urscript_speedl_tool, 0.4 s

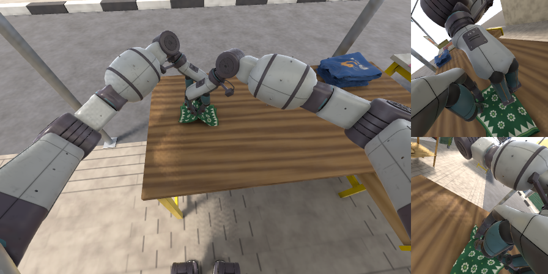R -32 526 496, 0 100 4, -100 0 7, 0, tips 24 51 151, 30 71 155, 6 71 154. L -35 527 581, 0 100 -4, -100 0 7, 0, tips 22 -52 151, 31 -70 154, 6 -67 152. Base. Head 0 56. Camera 1407, 0 83 56, 100 0 0

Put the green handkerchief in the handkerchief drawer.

speedl(in_tool([-0.002, 0.000, -0.041, 0.00, 0.00, 0.00]), a=5) # right
rq_move(255) # right
set_thumb([0.000, 0.000, 0.000]) # right
set_index([0.000, 0.000, 0.000]) # right
set_middle([0.000, 0.000, 0.000]) # right
speedl(in_tool([0.002, 0.000, -0.043, 0.00, 0.00, 0.00]), a=5) # left
rq_move(255) # left
set_thumb([0.000, 0.000, 0.000]) # left
set_index([0.000, 0.000, 0.000]) # left
set_middle([0.000, 0.000, 0.000]) # left
set_base([0.000, 0.000, 0.000])
set_head([0.00, 0.00])
